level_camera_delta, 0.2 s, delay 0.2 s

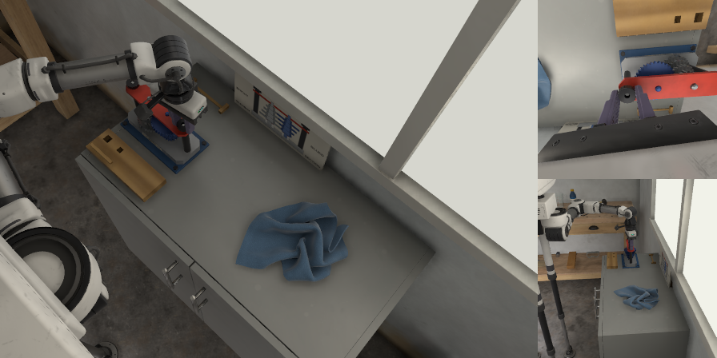R -124 934 586, 1 100 1, -84 0 54, 28. Base. Camera 1081, 7 90 44, 100 -7 0

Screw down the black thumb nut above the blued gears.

R499500499500604501492 B500500500
